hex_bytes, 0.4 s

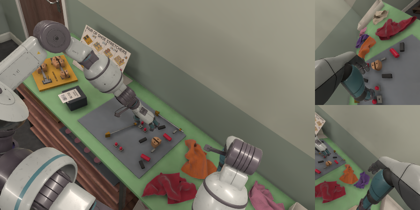R 358 844 508, 0 100 0, 46 0 89, 119, tips 21 -14 152, 30 130 154, 6 130 155. L 81 1185 919, 9 95 28, -93 -2 38, 65, tips 21 -15 153, 33 -100 155, 10 -100 154. Base. Camera 1303, 9 74 67, 99 -13 0

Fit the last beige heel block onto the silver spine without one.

80080080080080080000080080080080080080080080080087A65D8028887D297874B800800800800800800800800800800801801
